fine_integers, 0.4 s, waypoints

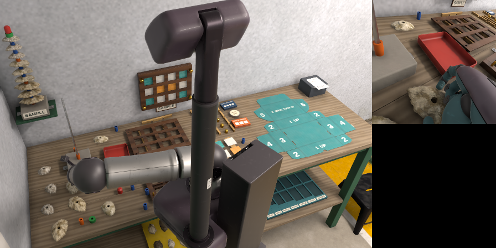R 570 187 19, 34 8 -94, 23 -97 0, 34, tips 16 14 111, 15 80 112, 7 45 64, -10 43 57, -22 42 52. Base. Camera -425 540 1152, 57 -52 -64, -67 -74 1
57035,18712,1873,-30310,-3462,-5403,3365,1551,1382,11095,1504,7987,11173,663,4508,6387,-1037,4271,5690,-2152,4169,5223,0,0,0

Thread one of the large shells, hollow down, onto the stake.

56431,18330,13141,-29164,-7450,-5180,1819,1580,2627,10873,1647,6755,10904,663,4512,6353,-1074,4298,5616,-2152,4169,5123,-6,-1,-1
